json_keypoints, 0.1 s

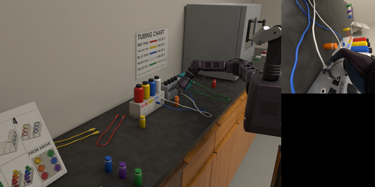R 498 -467 57, 44 -27 -86, 25 95 -18, 2, tips 13 30 105, 13 51 107, 5 38 53, -9 36 47, -18 35 43. Base. Camera 209 1151 653, 30 -89 -35, -95 -33 1
{"arm": {"points": [446.1, -433.8, 160.1, 495.6, -477.1, 59.2, 501.1, -456.1, 55.2], "thumb": [13.0, 29.7, 104.7], "index": [12.8, 51.1, 106.5], "middle": [5.4, 37.6, 53.1], "ring": [-8.6, 35.8, 47.5], "little": [-18.3, 34.9, 43.0]}, "base": [0.0, 0.0, 0.000]}

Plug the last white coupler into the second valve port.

{"arm": {"points": [446.4, -433.4, 160.2, 496.1, -475.8, 59.1, 501.1, -456.8, 55.5], "thumb": [13.2, 38.3, 102.4], "index": [14.2, 40.8, 103.3], "middle": [5.4, 37.7, 54.0], "ring": [-8.6, 35.8, 48.4], "little": [-18.2, 34.8, 43.3]}, "base": [0.1, -0.1, 0.000]}
